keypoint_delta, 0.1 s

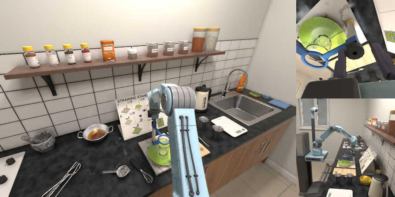R 40 552 685, -1 100 1, -10 -1 99, 46. Base. Camera 731, 0 48 88, 100 0 0

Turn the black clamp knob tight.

R500500501499500499500500500 B500500500
